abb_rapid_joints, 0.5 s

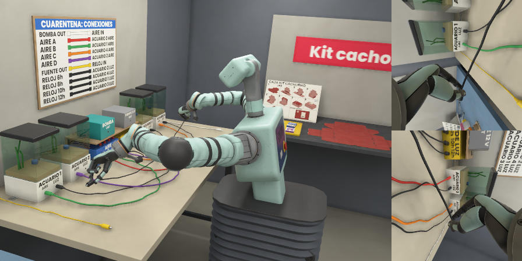R joints 61 89 -43 123 75 -112 70, 521 -428 963, 1 -70 -71, 100 1 1, 0, tips 13 31 104, 13 47 105, 6 37 57. L joints 80 96 -67 123 74 -102 70, 517 443 963, 0 71 -71, -100 0 0, 0, tips 14 -31 104, 14 -48 105, 6 -37 57. Torso joints 164. Base. Camera -127 1368 1501, 30 -91 -30, -94 -33 7
T_ROB_R: MoveAbsJ [61.3,89.3,-43.0,123.0,75.4,-111.9,70.0], vmax, fine, tool0;
T_ROB_R: g_MoveTo 0.0;
T_ROB_R: Set_thumb [12.8,31.2,103.8];
T_ROB_R: Set_index [13.5,47.3,105.0];
T_ROB_R: Set_middle [5.5,36.8,56.8];
T_ROB_L: MoveAbsJ [80.3,96.2,-67.4,123.4,73.7,-101.7,70.5], vmax, fine, tool0;
T_ROB_L: g_MoveTo 0.0;
T_ROB_L: Set_thumb [13.9,-31.4,104.4];
T_ROB_L: Set_index [13.9,-47.5,105.3];
T_ROB_L: Set_middle [5.6,-36.9,57.3];
Set_torso [164.4];
Set_base [0.0,0.0,0.0];

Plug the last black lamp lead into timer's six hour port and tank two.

T_ROB_R: MoveAbsJ [62.9,85.1,-44.4,120.9,74.7,-114.7,71.0], vmax, fine, tool0;
T_ROB_R: Set_thumb [12.8,34.1,103.0];
T_ROB_R: Set_index [13.5,44.5,104.0];
T_ROB_R: Set_middle [5.5,36.8,56.3];
T_ROB_L: MoveAbsJ [80.7,92.1,-67.7,121.4,73.7,-104.4,72.3], vmax, fine, tool0;
T_ROB_L: Set_thumb [12.8,-34.4,103.4];
T_ROB_L: Set_index [14.4,-43.9,104.2];
T_ROB_L: Set_middle [5.5,-36.9,57.0];
Set_base [0.1,0.0,0.0];
